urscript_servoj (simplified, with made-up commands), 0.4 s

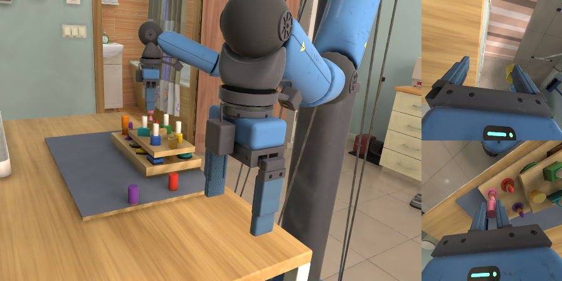R joints 23 -11 123 -1 -112 -3, 320 -342 131, -1 1 -100, 35 94 0, 21. L joints 23 21 91 1 -113 -23, 505 385 185, 0 0 -100, 0 100 0, 94. Torso joints 793. Base. Camera 761 705 409, -52 -79 -32, -85 53 7
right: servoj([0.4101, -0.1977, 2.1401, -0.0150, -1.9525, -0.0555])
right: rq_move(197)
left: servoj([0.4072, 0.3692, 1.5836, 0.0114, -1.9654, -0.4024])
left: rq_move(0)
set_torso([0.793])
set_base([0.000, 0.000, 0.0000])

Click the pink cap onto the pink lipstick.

right: servoj([0.4074, -0.2105, 2.1173, -0.0150, -1.9165, -0.0523])
right: rq_move(219)
set_base([0.000, 0.000, 0.0001])
